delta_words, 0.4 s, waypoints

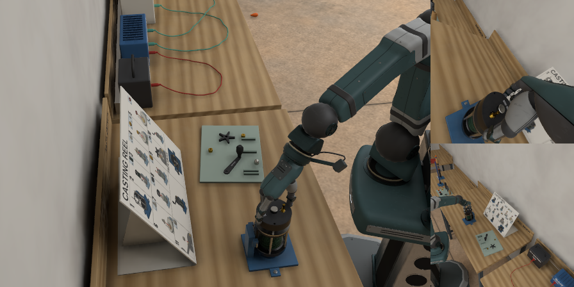R 139 813 685, 0 100 1, -83 0 -56, 53, tips 15 1 125, 15 93 126, 6 45 62. Base. Camera 969, 0 66 75, 100 0 0

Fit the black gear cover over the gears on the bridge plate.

R down 12 tipaway 0 close 15t500512501i500490501m500500500
